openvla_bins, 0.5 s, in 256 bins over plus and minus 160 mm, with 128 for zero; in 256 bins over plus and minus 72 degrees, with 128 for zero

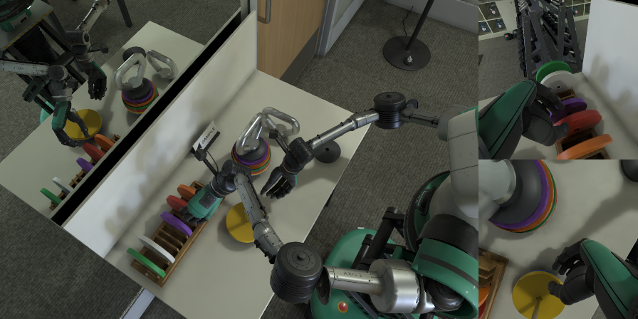R 85 101 1249, -64 71 30, 40 -2 92, 20, tips 15 30 124, 21 65 125, 4 64 125, -13 65 122, -28 67 109. L -150 135 1150, -38 17 91, 54 -75 37, 23, tips 15 -28 124, 21 -66 126, 4 -66 126, -13 -67 121, -28 -68 110. Base. Camera 1240, -4 -49 -87

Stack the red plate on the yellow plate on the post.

129 109 99 127 128 128 55 128 128 128 128 128 128 128 128 128 128 128 128 128 128 128 124 128 135 125 125 128 60 128 128 128 128 128 128 128 128 128 128 128 128 128 128 128 128 128 128
